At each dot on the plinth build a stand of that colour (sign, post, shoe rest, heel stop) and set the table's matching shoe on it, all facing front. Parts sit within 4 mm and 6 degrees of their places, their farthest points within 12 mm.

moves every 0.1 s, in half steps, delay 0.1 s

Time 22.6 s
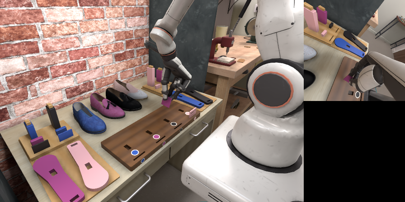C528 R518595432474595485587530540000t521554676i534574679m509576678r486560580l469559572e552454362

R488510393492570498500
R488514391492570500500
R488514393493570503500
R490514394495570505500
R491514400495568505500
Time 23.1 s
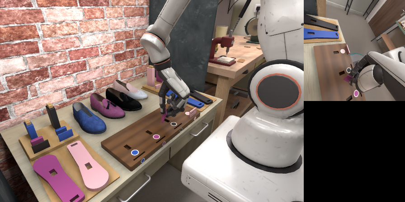C528 R514599405469595502593531478000t521554676i534574679m509576678r486560580l469559572e552452355

R491514408494564507500
R491512427496550507500
R493508445497536505500
R497504467497522505500
R499502485
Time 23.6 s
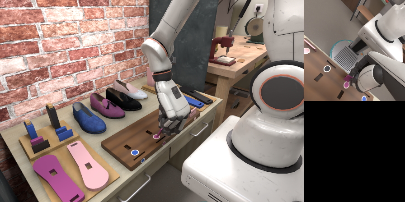C528 R511602385470594518570535438000t521554676i534574679m509576678r486560580l469559572e555450350

hold
hold
hold
hold
hold
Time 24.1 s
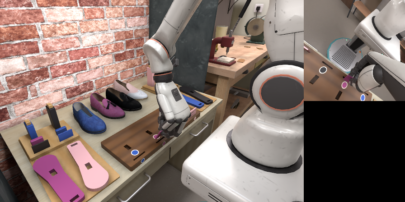C528 R511602384468593517569535436000t521554676i534574679m509576678r486560580l469559572e555450350

R500500502
hold
hold
R502498500
hold
R502500500
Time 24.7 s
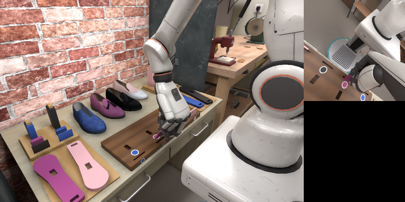C528 R511602385468593517569535436000t521554676i534574679m509576678r486560580l469559572e555450350

R502504500497504497500
R502506500495508493500
R500508500495508493500
R502508498495506495500
R505508497498504498500
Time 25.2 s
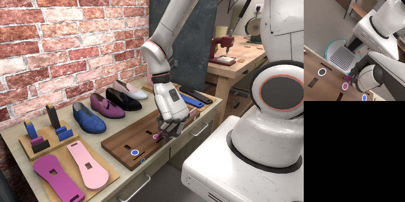C528 R511604385474595515567529432000t521554676i534574679m509576678r486560580l469559572e551452353

R505506495500502498500
R505504497498500498500
R502502500495500497500
R497500505488500489500
R494498511483500482500
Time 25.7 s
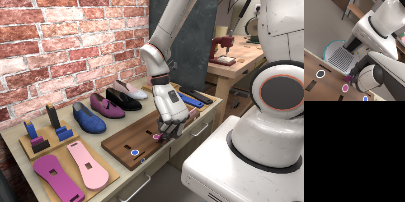C528 R512605384478597511567523430000t521554676i534574679m509576678r486560580l469559572e547453357

R491500514482500480500
R491502514484500480500
R489502512486500481500
R490504510490500481500
R491508504495500485500
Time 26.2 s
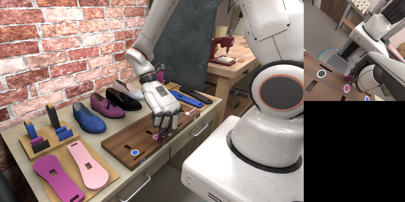C528 R510606387496600496569500428000t521554676i534574679m509576678r486560580l469559572e535461367

R494510501501500488500
R494510499504500489500
R495510497506500491500
R497508495506500493500
hold
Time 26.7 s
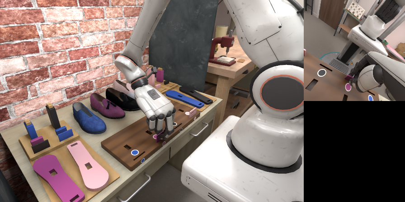C528 R508608386507600499569494428000t521554676i534574679m509576678r486560580l469559572e528466369

Rt503519494i497489495m499491495r500501499
hold
hold
R502502500t502513496i498492497m499493497
R502504500t501504499i499498499m500498499
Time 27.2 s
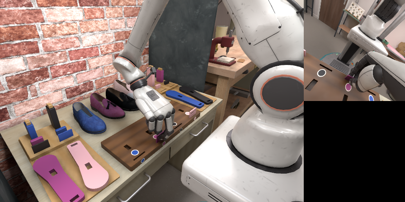C528 R508608386507600499569495428000t521554676i534574678m509576677r486561579l469559572e528466369

Rt500499500i500501500m500501500
Rt500499500
Rt500498500i500502500m500502500
R502500498i500502500m500503500
Rt500494500i500508500m500507500r500499502l500499502
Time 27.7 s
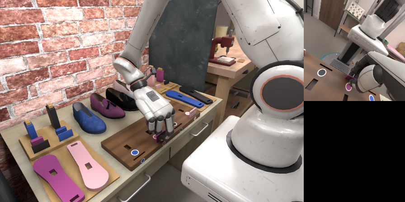C528 R508609386507600499569495428005t521551677i534576678m509578678r486561579l469559572e528466369

Rt500490500i500514501m500511500r500498506l501498505
Rt500493500i500511500r500498505l502496506
Rr500498509l501498507
R504498501t501500500r500500506
Rr499501505l500500505
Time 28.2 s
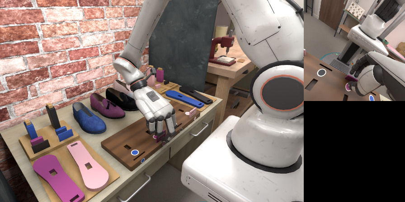C528 R509609386507600499569495428025t521543677i534589678m509589678r486558589l469556581e528466369

Rr500500503
hold
R500494498500498500500t500499500i500502500m500502500r500499502l501500502
R500476498500492500500r500499502
R498462500500480500500
